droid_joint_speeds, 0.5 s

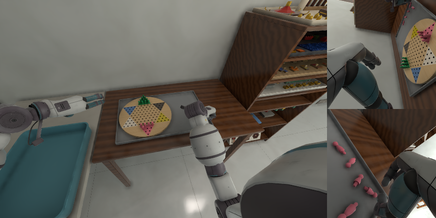R joints 22 9 13 118 -40 -103 47, 500 -517 44, -16 -23 -96, 22 -96 19, 9, tips 25 38 133, 26 79 136, 8 55 93. L joints 63 52 -42 114 80 -40 -67, 731 113 266, 72 -24 -66, 12 97 -22, 119, tips 21 14 152, 30 -130 154, 6 -130 154. Torso joints 481. Base. Camera 187 -35 685, 62 -30 -72, -44 -90 0

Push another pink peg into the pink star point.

[0.02, -0.01, 0.00, -0.08, 0.00, 0.06, 0.04, 0.93, 0.000, 0.000, 0.000, 0.000, 0.000, 0.000, 0.000, 0.000, 0.000, 0.00, 0.00, 0.00, 0.00, 0.00, 0.00, 0.00, 0.00, 0.000, 0.000, 0.000, 0.000, 0.000, 0.000, 0.000, 0.000, 0.000, 0.000, 0.000, 0.000, 0.000]
